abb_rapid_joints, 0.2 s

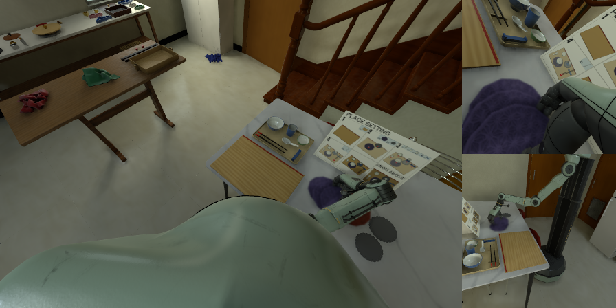R joints 48 31 63 22 -76 -59, 557 -417 53, -14 -8 -99, 98 14 -15, 77, tips 19 8 148, 27 104 150, 5 104 150, -16 104 145. Torso joints 695. Base. Camera 96 21 891, 51 17 -84, 31 -95 0
MoveAbsJ [48.0,31.1,63.4,22.1,-76.3,-59.3], vmax, fine, tool0;
g_MoveTo 76.8;
Set_thumb [19.2,8.2,148.4];
Set_index [27.2,104.3,149.8];
Set_middle [5.3,103.9,149.8];
Set_ring [-16.0,104.1,145.4];
Set_torso [694.6];
Set_base [0.0,0.0,0.0];

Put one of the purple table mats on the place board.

MoveAbsJ [48.1,31.0,63.5,22.0,-76.5,-59.3], vmax, fine, tool0;
g_MoveTo 75.6;
Set_thumb [19.8,8.4,149.0];
Set_index [27.2,102.9,149.9];
Set_middle [5.3,103.5,149.8];
Set_ring [-16.1,104.6,145.4];
